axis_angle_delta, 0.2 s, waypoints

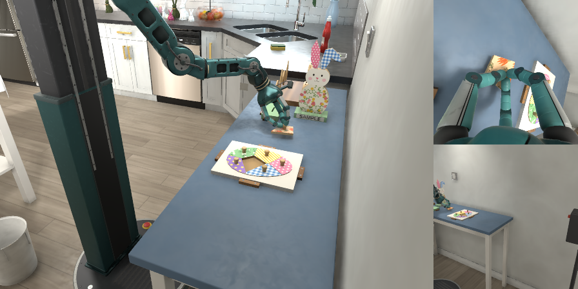R 519 333 46, 62 -30 -72, -4 -93 35, 3, tips 0 -8 150, 9 5 151, -10 6 150. Base. Camera 723 -670 536, -37 78 -51, 90 43 1

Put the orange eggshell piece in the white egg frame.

position: -0.6 -4.1 2.6; rotation: -0.17 0.16 0.97 7.7; gripper: 1.1; thumb: 0.0 1.5 -0.9; index: -2.5 -1.4 -2.0; middle: 2.4 -1.4 -1.8
base: 0.0 0.0 0.0
